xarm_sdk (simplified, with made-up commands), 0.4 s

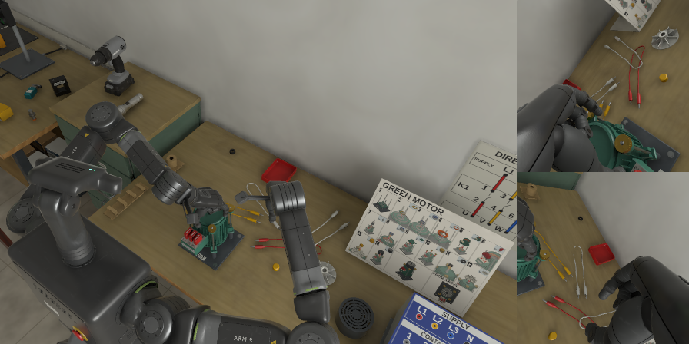R 423 -252 351, 0 0 -100, 82 57 0, 20, tips 15 22 124, 15 71 125, 7 44 74, -10 40 66, -21 39 60. L 366 -82 231, 0 0 -100, -89 45 0, 49, tips 15 -4 123, 15 -92 125, 6 -43 74, -9 -40 66, -22 -39 59. Base. Camera -146 -537 1225, 57 34 -75, 56 -83 5
right.set_servo_cartesian([423.2, -252.2, 351.0, 179.8, -0.2, 125.0])
right.set_gripper_position(180)
right.move_thumb(15.5, 22.2, 124.1)
right.move_index(15.2, 71.3, 125.5)
right.move_middle(6.6, 43.9, 74.1)
right.move_ring(-10.1, 40.2, 66.1)
right.move_little(-21.4, 39.0, 59.8)
left.set_servo_cartesian([366.1, -82.1, 231.2, 179.9, 0.0, -116.8])
left.set_gripper_position(433)
left.move_thumb(15.1, -4.0, 123.2)
left.move_index(15.0, -92.3, 125.0)
left.move_middle(6.1, -43.5, 74.4)
left.move_ring(-9.5, -40.1, 66.0)
left.move_little(-21.6, -39.0, 59.1)
base.move(0.0, 0.0, 0.0)

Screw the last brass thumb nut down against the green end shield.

right.set_servo_cartesian([423.1, -252.3, 351.1, 179.8, -0.3, 125.0])
right.move_thumb(15.5, 22.3, 124.1)
right.move_index(15.1, 71.2, 125.3)
right.move_middle(6.5, 43.9, 74.1)
right.move_ring(-10.1, 40.3, 66.3)
right.move_little(-21.2, 39.0, 59.8)
left.set_servo_cartesian([367.0, -80.6, 198.0, 179.8, 0.0, -115.3])
left.set_gripper_position(219)
left.move_thumb(16.8, -20.7, 106.4)
left.move_index(16.3, -72.4, 107.8)
left.move_middle(6.0, -43.9, 74.1)
left.move_ring(-9.5, -40.1, 66.1)
left.move_little(-21.2, -39.1, 58.8)
